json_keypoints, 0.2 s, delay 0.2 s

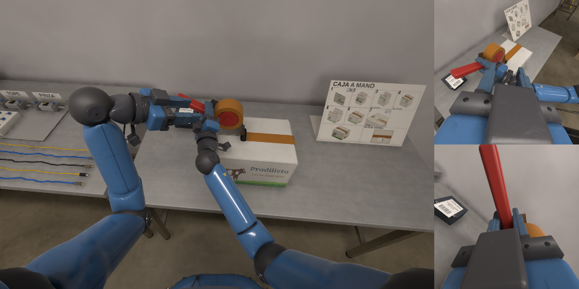R 667 41 320, 99 5 9, -5 -50 87, 27. L 507 73 453, 47 -75 -46, -87 -47 -13, 46. Base. Head 0 52. Camera 105 1 816, 62 0 -78, 0 -100 0
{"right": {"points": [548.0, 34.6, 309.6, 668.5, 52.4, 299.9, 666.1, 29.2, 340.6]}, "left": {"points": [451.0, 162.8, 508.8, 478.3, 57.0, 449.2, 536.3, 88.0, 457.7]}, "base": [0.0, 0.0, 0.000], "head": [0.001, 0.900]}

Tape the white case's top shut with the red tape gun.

{"right": {"points": [555.6, 111.3, 292.9, 675.4, 123.1, 291.6, 674.7, 115.3, 310.0]}, "left": {"points": [452.2, 163.1, 509.5, 479.1, 57.1, 450.0, 537.2, 87.9, 458.4]}}
